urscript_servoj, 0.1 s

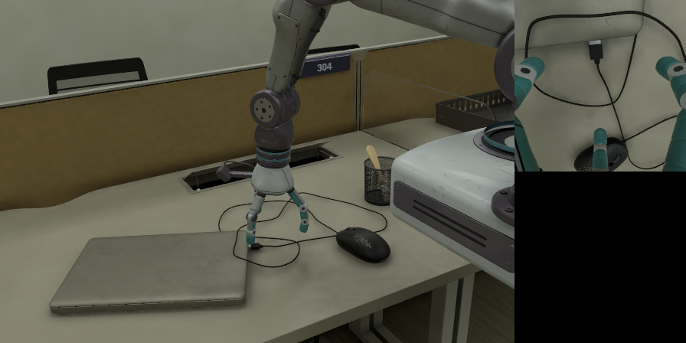R joints -29 63 97 14 91, 418 201 55, 9 5 -99, 47 -88 0, 106, tips 0 -60 123, 52 30 123, -52 30 123. Torso joints 675. Camera -323 547 500, 85 -37 -38, -43 -90 -6
servoj([-0.5088, 1.0961, 1.6973, 0.2412, 1.5917])
rq_move(28)
set_thumb([0.000, -0.060, 0.123])
set_index([0.052, 0.030, 0.123])
set_middle([-0.052, 0.030, 0.123])
set_torso([0.675])

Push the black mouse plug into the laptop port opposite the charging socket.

servoj([-0.5149, 1.0975, 1.6933, 0.2254, 1.9057])
